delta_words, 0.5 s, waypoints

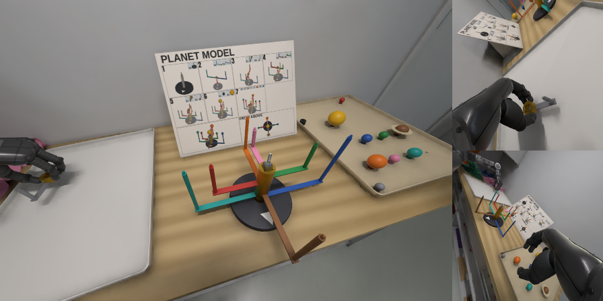R 487 106 114, -25 95 18, -78 -31 55, 42, tips 15 18 124, 24 75 125, 6 75 125, -10 40 66, -21 39 60. L -479 305 232, -6 99 12, -89 0 -45, 24, tips 15 -27 124, 24 -64 125, 6 -67 125, -10 -40 61, -21 -39 55. Base. Head 6 23. Camera 1117, -3 70 71, 100 4 0

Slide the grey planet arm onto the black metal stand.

R right 0 tipaway 0 close 1t500500500i500500500m500500500r500500501l500500500 L right 6 up 126 tipaway 0 close 15t502476492i498513496m499513495r500499496l500499497 B500500500
